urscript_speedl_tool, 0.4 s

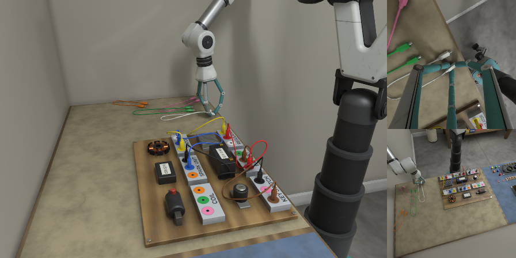R 72 470 1105, 14 99 4, 71 -7 -70, 14, tips 0 -11 200, 14 9 198, -10 7 200. Base. Camera 474, 0 44 90, 100 0 0

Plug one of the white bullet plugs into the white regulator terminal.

speedl(in_tool([0.003, -0.001, -0.030, 0.00, 0.00, 0.00]), a=5)
rq_move(255)
set_thumb([0.000, 0.000, 0.000])
set_index([0.000, 0.000, 0.000])
set_middle([0.000, 0.000, 0.000])
set_base([0.000, 0.000, 0.000])
